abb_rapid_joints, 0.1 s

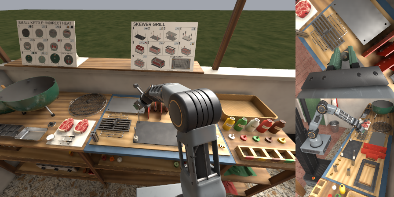R joints -10 25 100 46 33 106, 588 172 202, 40 47 -79, 76 -65 0, 22. Torso joints 460. Base. Camera 25 158 718, 77 -7 -63, -9 -100 0
MoveAbsJ [-10.5,24.8,100.1,46.2,32.6,105.9], vmax, fine, tool0;
g_MoveTo 21.5;
Set_torso [459.6];
Set_base [0.0,0.0,0.0];

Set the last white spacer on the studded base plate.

MoveAbsJ [-10.5,25.0,100.1,46.4,32.5,105.7], vmax, fine, tool0;
g_MoveTo 0.0;
Set_base [0.2,0.0,0.0];
